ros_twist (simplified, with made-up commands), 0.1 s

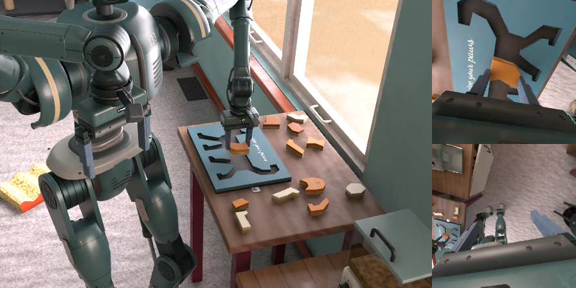R 386 -250 495, 0 0 -100, 0 -100 0, 110. L 102 417 63, -1 0 -100, -51 -86 1, 56. Base. Camera 1052 -715 1070, -56 61 -56, 72 69 3

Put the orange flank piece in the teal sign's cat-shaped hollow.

right_twist: {linear: {x: 0.000, y: 0.000, z: 0.000}, angular: {x: 0.00, y: 0.00, z: 0.00}}
right_gripper: {position: 0.110}
left_twist: {linear: {x: 0.003, y: -0.001, z: -0.009}, angular: {x: 0.00, y: -0.01, z: 0.04}}
left_gripper: {position: 0.051}
cmd_vel: {linear: {x: 0.000, y: 0.000}, angular: {z: 0.00}}
